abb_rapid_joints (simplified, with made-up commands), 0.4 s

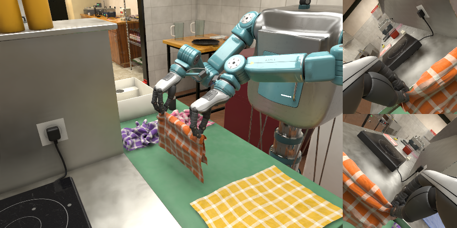R joints 47 13 -31 99 11 -84 28, 597 -122 199, 19 2 -98, 98 10 19, 0, tips 14 38 125, 21 51 125, 4 51 126. L joints 95 25 -101 97 40 -71 88, 591 84 201, 19 1 -98, -98 -5 -19, 0, tips 14 -39 125, 22 -52 126, 3 -51 125. Torso joints 353. Base. Camera 1006 643 601, -45 -78 -44, -86 51 -3
T_ROB_R: MoveAbsJ [46.5,12.8,-30.6,98.8,11.5,-84.4,27.5], v10, fine, tool0;
T_ROB_R: g_MoveTo 0.0;
T_ROB_R: Set_thumb [14.4,38.3,124.9];
T_ROB_R: Set_index [21.2,51.0,125.4];
T_ROB_R: Set_middle [4.2,50.8,125.9];
T_ROB_L: MoveAbsJ [95.3,25.0,-101.1,96.6,39.8,-71.4,87.7], v10, fine, tool0;
T_ROB_L: g_MoveTo 0.0;
T_ROB_L: Set_thumb [13.8,-39.3,125.1];
T_ROB_L: Set_index [21.5,-51.5,126.0];
T_ROB_L: Set_middle [3.3,-51.2,125.2];
Set_torso [352.9];
Set_base [0.0,0.0,0.0];

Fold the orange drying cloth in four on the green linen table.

T_ROB_R: MoveAbsJ [47.3,12.4,-34.4,97.9,7.2,-86.8,35.1], v40, fine, tool0;
T_ROB_R: Set_thumb [19.3,73.9,107.2];
T_ROB_R: Set_index [18.8,29.4,113.9];
T_ROB_R: Set_middle [5.0,37.8,118.6];
T_ROB_L: MoveAbsJ [94.3,26.1,-101.3,95.6,39.8,-67.6,85.0], v30, fine, tool0;
T_ROB_L: Set_thumb [19.1,-74.9,107.3];
T_ROB_L: Set_index [18.6,-26.0,112.9];
T_ROB_L: Set_middle [4.9,-40.4,119.4];
Set_base [-0.2,-0.2,0.0];
